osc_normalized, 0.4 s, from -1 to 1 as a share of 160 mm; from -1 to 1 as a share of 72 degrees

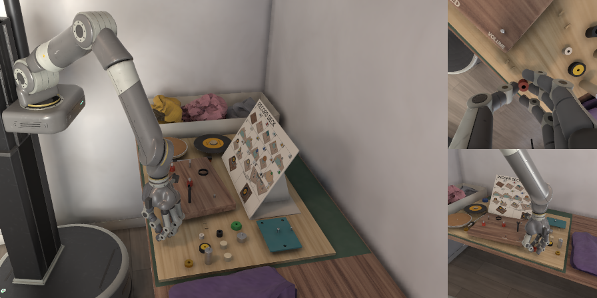R 551 -357 64, 4 -2 -100, 90 -43 4, 17, tips 0 -19 175, 30 8 177, 0 22 178, -30 4 177. Base. Camera 763 -1380 959, -3 87 -50, 100 5 3

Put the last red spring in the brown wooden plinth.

[-0.101, 0.527, 0.255, 0.000, -0.002, 0.007, 0.98, 0.000, 0.000, 0.000, 0.000, 0.000, 0.000, 0.000, 0.000, 0.000, 0.000, 0.000, 0.000, 0.000, 0.000, 0.000]
